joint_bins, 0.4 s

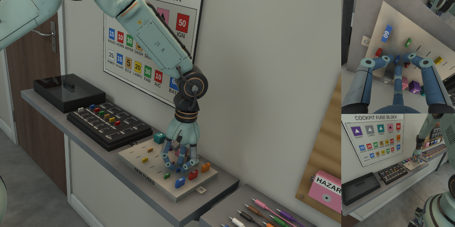R joints 47 41 90 7 45 -126, 366 -410 40, 0 0 -100, 27 96 0, 21, tips 0 -19 146, 16 9 147, -16 10 146. Torso joints 284. Base. Camera -297 -698 552, 80 40 -44, 49 -86 11

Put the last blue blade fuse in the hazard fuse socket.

128 130 128 128 126 128 16 128 134 128 122 124 128 133 126 128 128 128 128 128
